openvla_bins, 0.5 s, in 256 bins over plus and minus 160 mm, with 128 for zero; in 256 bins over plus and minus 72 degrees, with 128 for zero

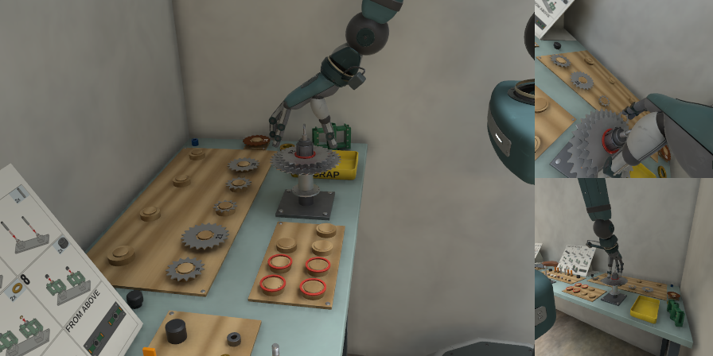R 73 -74 1035, 4 89 45, -97 -7 24, 96, tips 15 -10 124, 24 103 125, 7 104 125. Base. Camera 533, -5 -90 -44

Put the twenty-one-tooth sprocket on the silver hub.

82 145 84 127 115 122 255 128 128 128 128 128 128 128 128 128 128 128 128
